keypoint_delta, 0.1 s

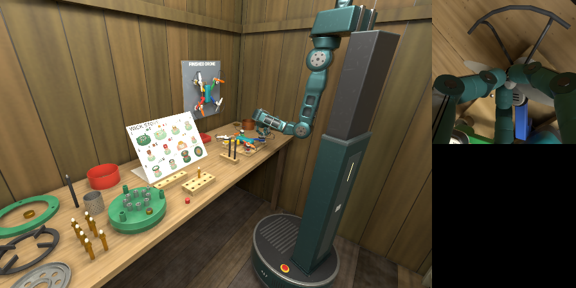R 347 474 1288, 25 87 42, -44 49 -75, 7, tips 0 -7 151, 12 7 152, -13 7 152. Base. Camera 1352, 0 40 92, 100 -1 0

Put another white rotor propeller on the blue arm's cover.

R500509500497504495503497505t500502499i492496496m508496496 B500500500
